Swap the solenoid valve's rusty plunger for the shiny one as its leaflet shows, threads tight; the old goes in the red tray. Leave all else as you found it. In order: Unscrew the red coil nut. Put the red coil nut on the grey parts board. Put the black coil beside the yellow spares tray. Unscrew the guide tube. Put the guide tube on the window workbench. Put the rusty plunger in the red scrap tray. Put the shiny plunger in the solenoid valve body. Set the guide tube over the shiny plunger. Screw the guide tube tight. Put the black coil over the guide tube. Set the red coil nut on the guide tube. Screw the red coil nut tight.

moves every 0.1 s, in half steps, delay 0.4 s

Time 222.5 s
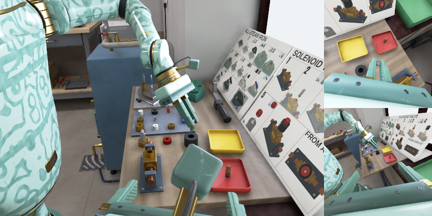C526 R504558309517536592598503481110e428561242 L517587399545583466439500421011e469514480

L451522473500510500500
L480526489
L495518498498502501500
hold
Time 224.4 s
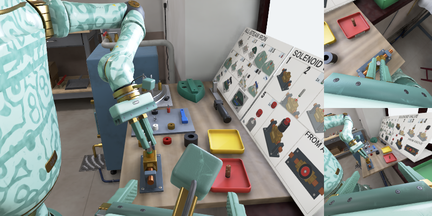C526 R504558309517536592598503481110e427561242 L489594385537583458426500433011e474523475

L498508501
L498498501
hold
hold
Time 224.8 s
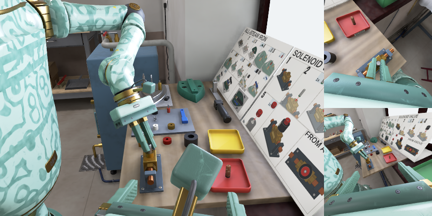C526 R504558309517536592598503481110e427561242 L490596385537583458426500433011e474525475

hold
hold
L500500500
L500500500500500500519
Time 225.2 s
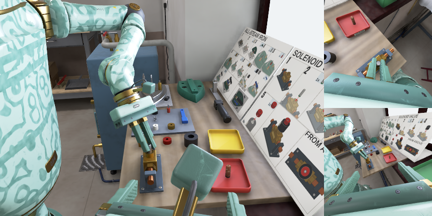C526 R504558309517536592598503481110e427561242 L489596385537583458426500433011e474525475

hold
hold
hold
hold
hold
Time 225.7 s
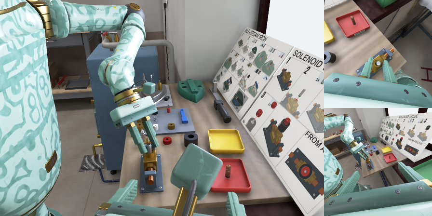C526 R504558309517536592598503481110e428561242 L489596385537583458426500433030e474525475

L498482501
L497464503501494502503
L497460519498466516500
L494470535495434533505
L491486550493414540500
L489498555492406541504
L486506558491400539500
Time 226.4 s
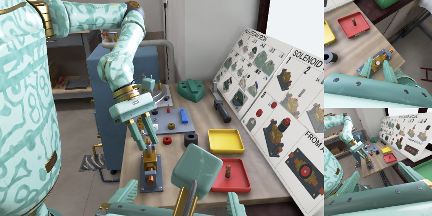C526 R504558309517536592598503481110e428561242 L489593385538583459427499432031e474522475

L486510558492398536503
L485512557495400535500
L485514557495400535504e489484509
L484518553496400530500
